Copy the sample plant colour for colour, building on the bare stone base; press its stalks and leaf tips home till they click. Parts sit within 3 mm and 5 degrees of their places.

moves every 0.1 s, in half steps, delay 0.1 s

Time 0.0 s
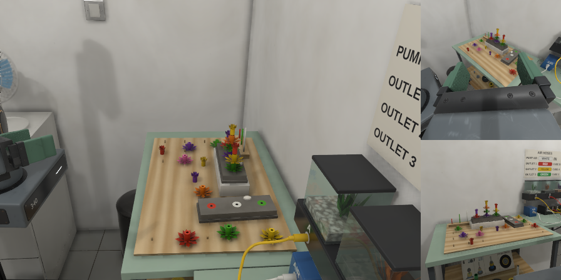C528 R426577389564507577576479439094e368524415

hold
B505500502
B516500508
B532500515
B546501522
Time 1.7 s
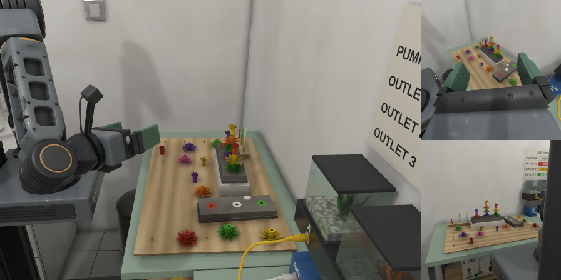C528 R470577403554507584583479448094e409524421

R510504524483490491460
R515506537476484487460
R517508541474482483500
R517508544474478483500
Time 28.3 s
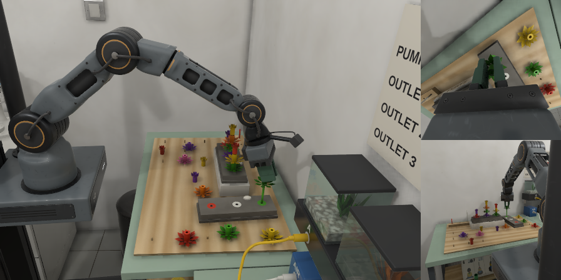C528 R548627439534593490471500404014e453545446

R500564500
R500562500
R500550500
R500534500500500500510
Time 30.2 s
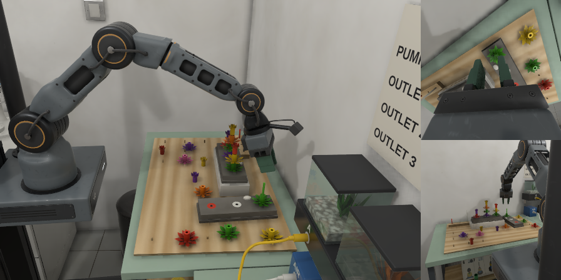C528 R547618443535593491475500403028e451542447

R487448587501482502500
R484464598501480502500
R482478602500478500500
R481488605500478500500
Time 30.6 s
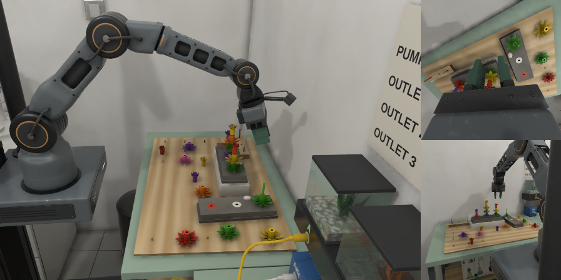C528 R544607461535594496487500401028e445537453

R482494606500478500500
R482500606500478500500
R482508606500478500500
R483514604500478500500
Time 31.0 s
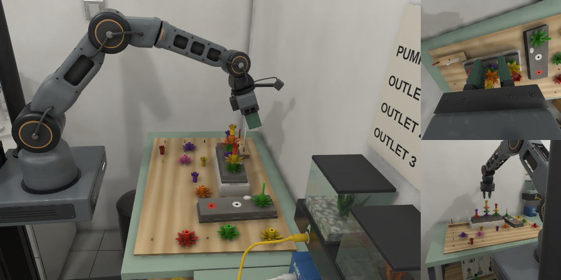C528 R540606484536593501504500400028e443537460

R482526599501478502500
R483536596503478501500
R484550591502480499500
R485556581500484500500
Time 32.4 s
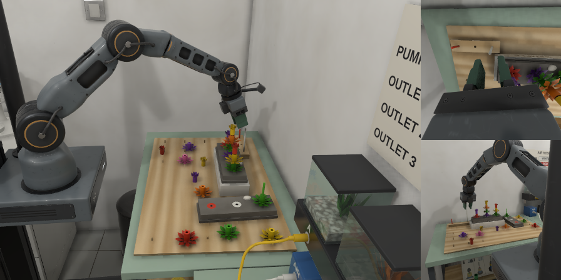C528 R533622517534594510528500404028e446545475

R516548504
R514556503
R507542500
R499522498
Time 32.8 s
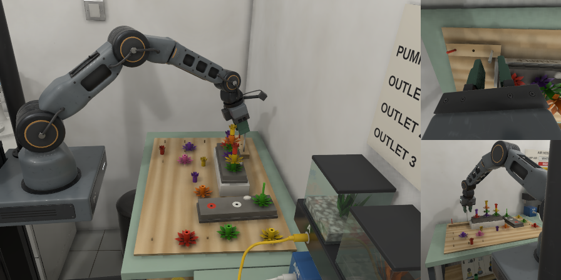C528 R536630518534594509528500404028e450549477

R500508500
hold
R500498500500500500476
hold
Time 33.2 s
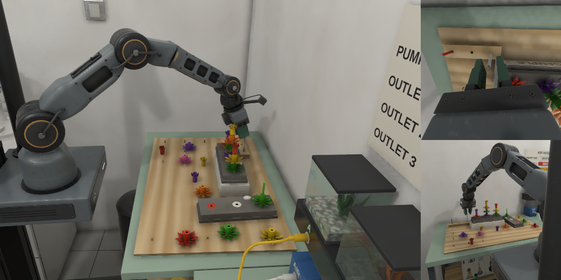C528 R536633518534594509528500404024e451550477

hold
R500500500
hold
hold
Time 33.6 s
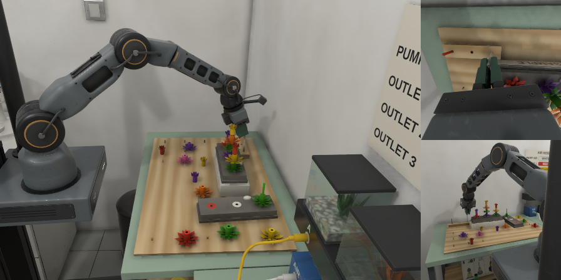C528 R536633518534594509528500404005e450550477

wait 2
R500482500
R502460496
R515438479502506499500
R531432458500510500500
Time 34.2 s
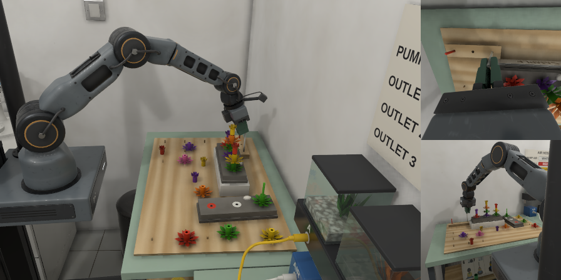C528 R536629518534594510528500404005e450549476

R541440432500516500500
R539452414500520500500
R524464400500522500500
R509470390500522500500
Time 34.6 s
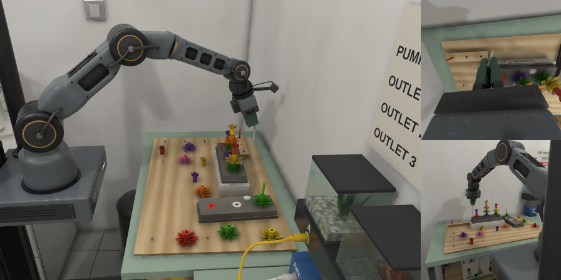C528 R543617505535593506517500402005e450547470

R493476387500522500500
R485482388498522501500
R477486388498522501500
R471488389500524500500
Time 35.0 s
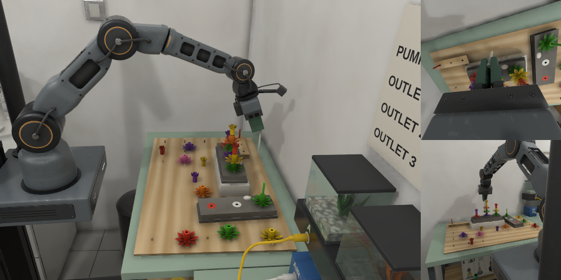C528 R543611482536593501502500400005e447540461

R462492390500524500500
R456496396498522501500
R447504399498522501500
R437514407500522500500
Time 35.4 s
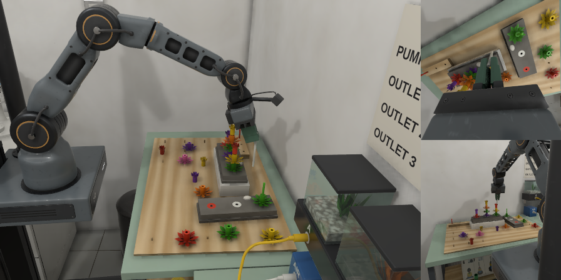C528 R536609459535593495485500401005e439533452

R437532419500520500500
R443550432498518501500
R464556459498512501500
R485550483
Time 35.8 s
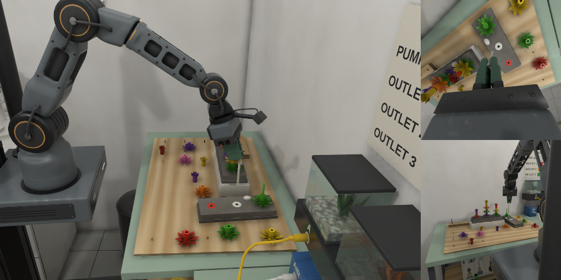C528 R523616441534593490471500404005e432528447

R495534496500502500500
R499518498
hold
hold
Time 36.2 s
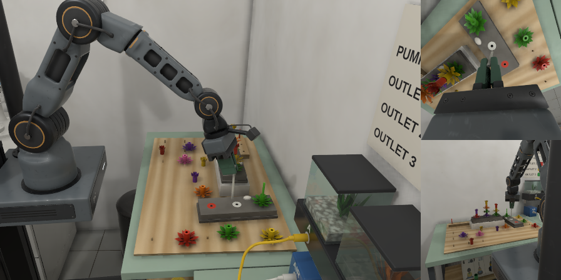C528 R521623439534593489468500405005e434529446

hold
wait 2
R510502497
R518506491
R518510491
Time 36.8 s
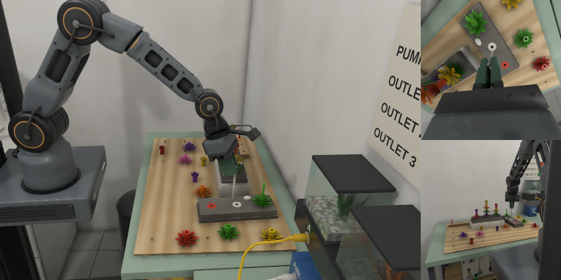C528 R522623439534593489468500405005e434529446

R513510495
R506508499
R502510499
R500514500
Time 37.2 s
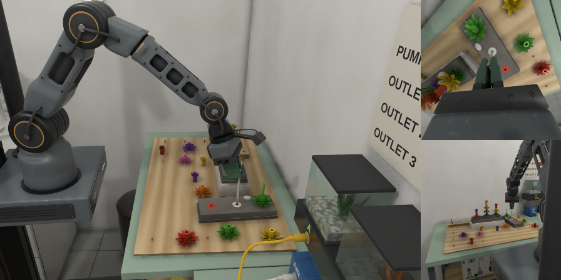C528 R525626438534593489468500405005e437531446

R500516500
hold
hold
R500500500
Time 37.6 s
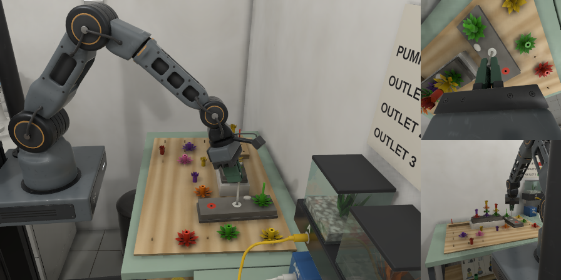C528 R525628438534593489468500405005e438532446

hold
R500502500
R500508500
R500514500
R500516500
R500514500
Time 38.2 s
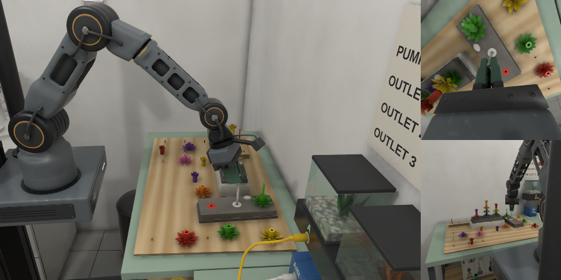C528 R525630438534593489468500405005e439532446

R500516500
R500518500
hold
R500516500
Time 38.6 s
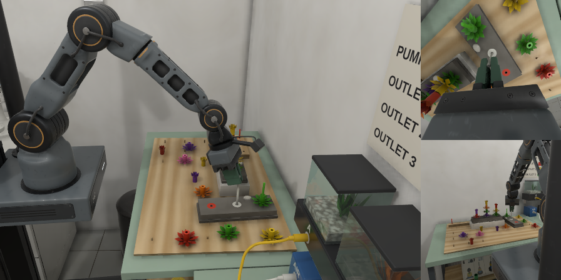C528 R525630438535593488468500405005e439533446

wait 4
R500510500
R500502500500500504519
hold
R500502500501500502500
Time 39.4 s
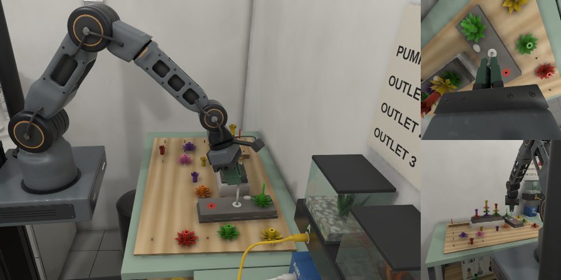C528 R525630438534593488468500405005e439533446

R500500500
hold
hold
hold
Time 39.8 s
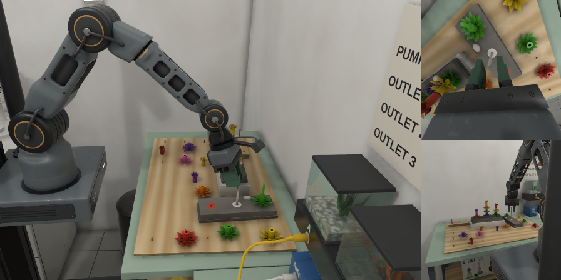C528 R525630438534593489468500405024e440533446

hold
R500482500
R496462500500500500518
R480444505499502498500
R463442515
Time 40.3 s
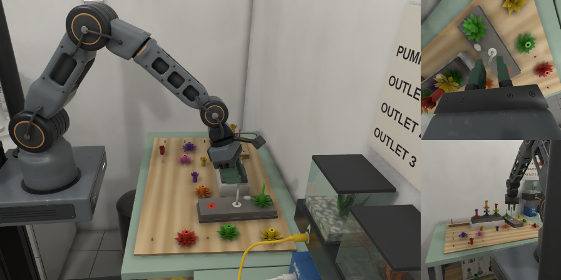C528 R525626438534593489468500405024e438531446

R444464538497502495500
R435494562495500491500
R441516584495496491500
R455522597495494491500
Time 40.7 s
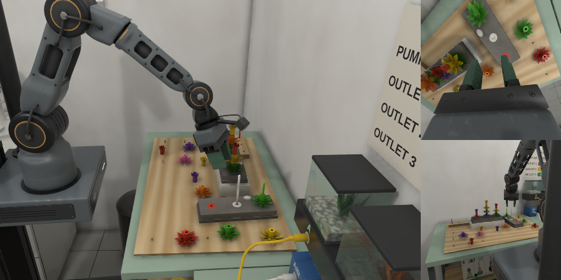C528 R514619445537592486467499406042e425525449

R464524600495492491500
R467524601497490490500
R470522602498490489500
R470524602498490489500
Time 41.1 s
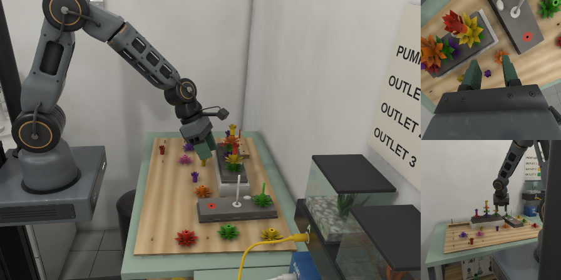C528 R505624466544588485473498404042e422524455

R469524605498488489500
R469524605499488491500
R469524605499488491500
R470524602501490490500
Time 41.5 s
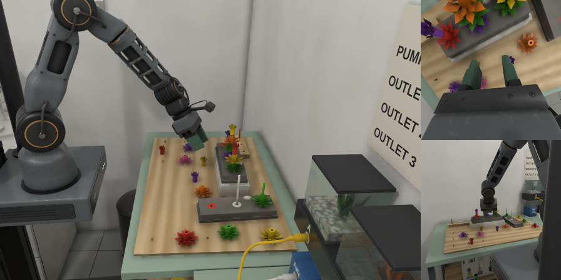C528 R499628488552584488481498402042e422525464

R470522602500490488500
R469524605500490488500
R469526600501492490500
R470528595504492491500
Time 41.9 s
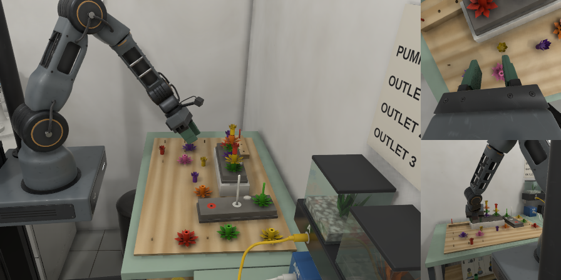C528 R492633509559580491488498401042e423529475

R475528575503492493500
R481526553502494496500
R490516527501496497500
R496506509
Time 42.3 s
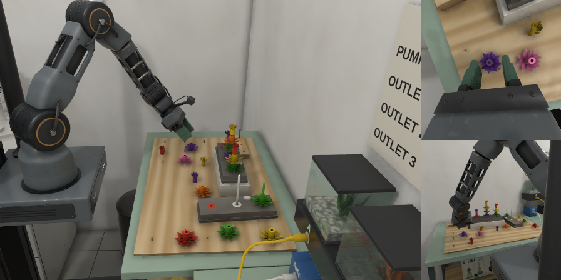C528 R487639526564577495493500400042e423534485

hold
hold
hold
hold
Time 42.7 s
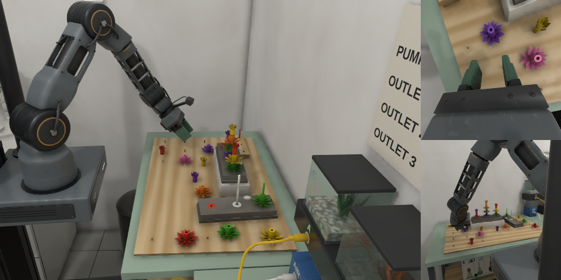C528 R486640527564576496493500400042e423535487

hold
R520494495500496500500
R542490492500490500500
R563490488501486502500
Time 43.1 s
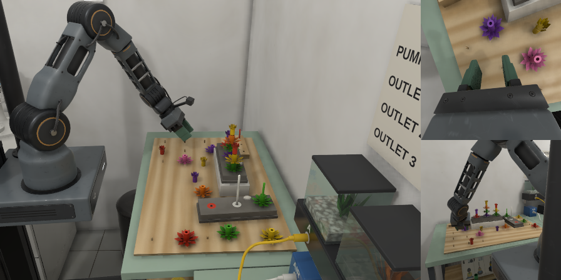C528 R488640527564576496495500400042e424535486

R572494488500486500500
R561504489500490500500
R544512492
R525508495
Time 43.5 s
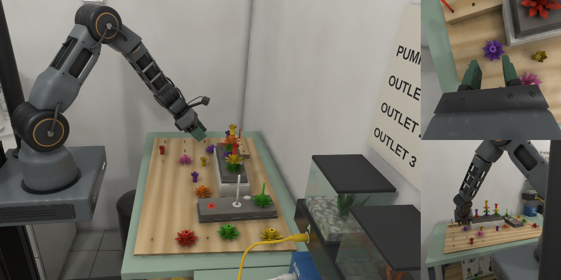C528 R501639524564577502504500400042e430536483

hold
hold
hold
hold
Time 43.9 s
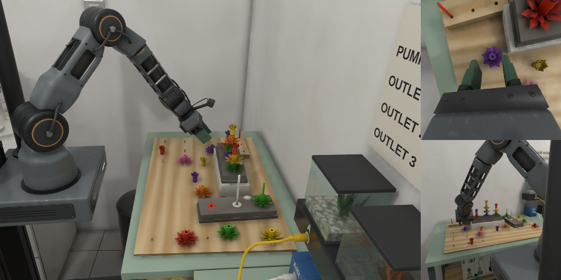C528 R504640524564577503504500400042e432537483

R516506500500500500480
R532514499
R538524498
R534526498
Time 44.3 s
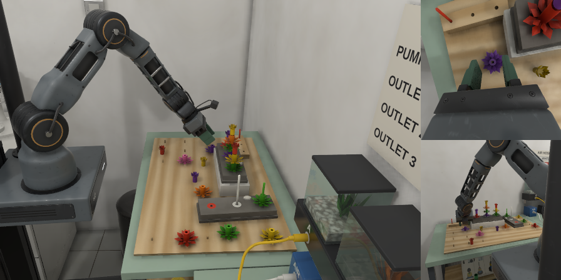C528 R509643524564577503504500400035e435541484

R521526499
R509522499
R500514500
hold
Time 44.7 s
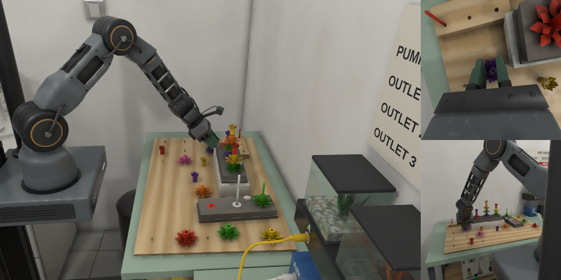C528 R512647523564577503504500400022e438544485

hold
R500498500500500500478
hold
hold
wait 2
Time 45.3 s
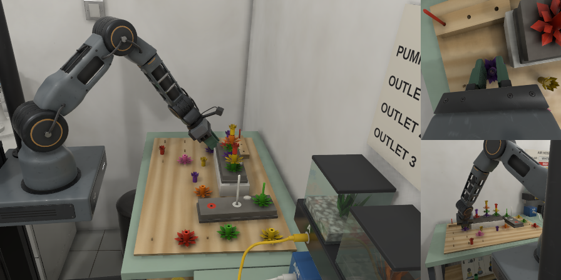C528 R512647523564577503504500400021e438544486

hold
hold
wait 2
R500482500
R499458498
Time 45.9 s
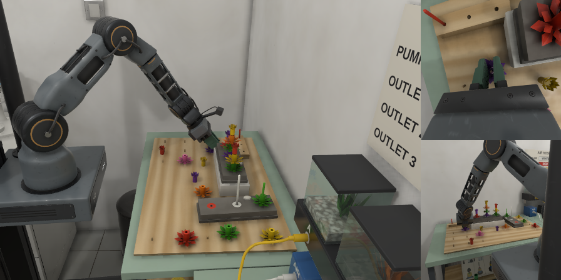C528 R512647523564577503504500400013e438544486

R499428498
R499408498
R499392498500502500500
R496392493
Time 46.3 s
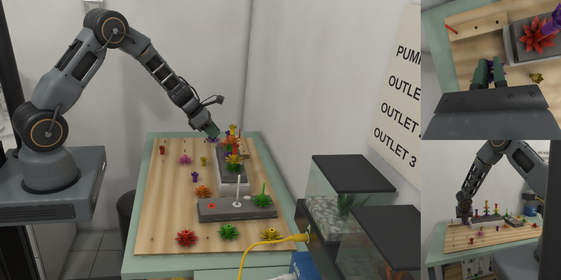C528 R512634523564577503504500400013e433537481

R487404470500506500500
R477420442500510500500
R469450413500514500500
R471482396498518501500
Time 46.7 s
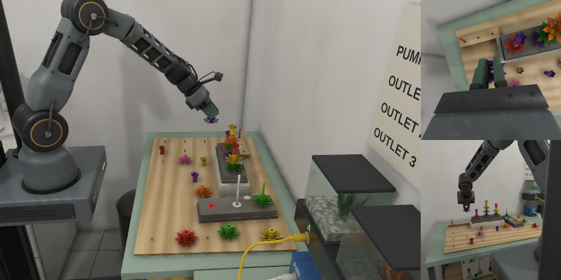C528 R509613517564577500500501400013e423528471

R482498387498524501500
R493500383500526500500
R501500381500528500500
R507500379500530500500
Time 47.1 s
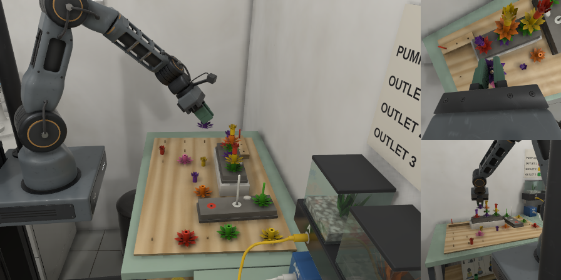C528 R505610495563577491485501401013e415522462

R515498381498532501500
R522498384498532501500
R529498385497532499500
R538500389499532498500
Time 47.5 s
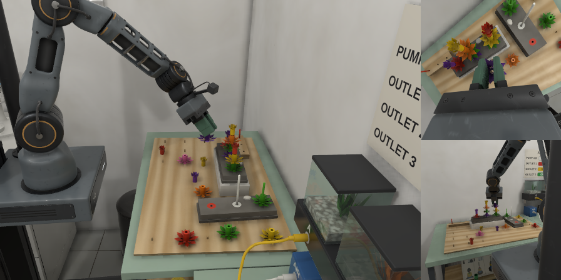C528 R508610470559577477464500407013e414521456

R552502397500528500500
R559508407500526500500
R546514428497520499500
R528520449499514498500
